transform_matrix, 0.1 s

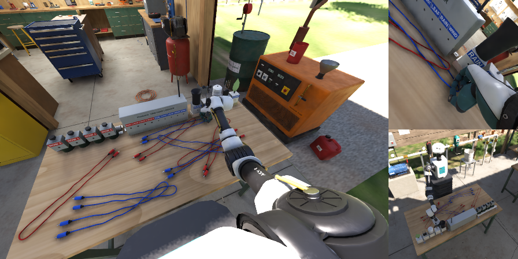R 617 -332 12, 0 0 -100, 93 36 0, 0, tips 18 39 107, 19 52 108, 7 44 65, -10 41 58, -22 41 53. Base. Head -22 48. Camera 72 -34 635, 61 -25 -75, -37 -93 0
matrix: -0.359 0.933 -0.001 0.617 0.933 0.359 0.001 -0.332 0.001 0.000 -1.000 0.012; gripper: 0.000; thumb: 0.018 0.039 0.107; index: 0.019 0.052 0.108; middle: 0.007 0.044 0.065; ring: -0.010 0.041 0.058; little: -0.022 0.041 0.053
base: 0.000 0.000 0.000
head: -0.383 0.838

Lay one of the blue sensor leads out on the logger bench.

matrix: -0.359 0.933 -0.001 0.616 0.933 0.359 0.001 -0.332 0.001 0.000 -1.000 0.012; thumb: 0.018 0.044 0.104; index: 0.020 0.048 0.105; ring: -0.011 0.042 0.057; little: -0.021 0.041 0.053
